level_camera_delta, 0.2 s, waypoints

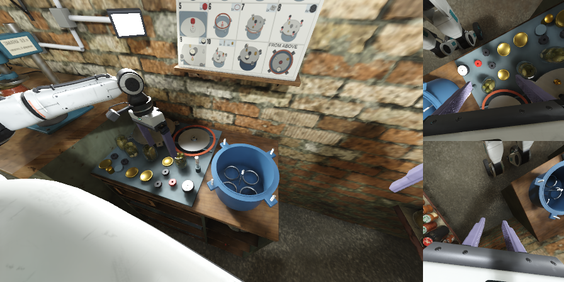R 413 280 114, 0 100 0, -56 0 83, 50. L -198 424 370, 11 99 -8, -82 14 56, 128. Base. Head 25 46. Camera 566, 0 72 69, 100 0 0

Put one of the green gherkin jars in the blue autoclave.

R500500500 L529521508504511505500 B500500500
